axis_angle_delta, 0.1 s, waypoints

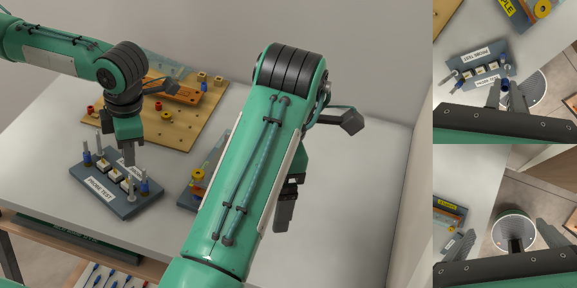R 578 10 301, 0 0 -100, 0 -100 0, 110. L 374 274 141, 0 0 -100, 12 -99 0, 15. Base. Camera 384 -531 917, 14 72 -68, 99 -15 5

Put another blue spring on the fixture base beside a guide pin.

right position: -0.1 0.1 0.0; rotation: 0.57 -0.81 0.11 0.1
left position: 0.1 -0.8 -1.2; rotation: 0.21 -0.02 -0.98 0.5; gripper: 1.2
base: 0.0 0.0 0.0
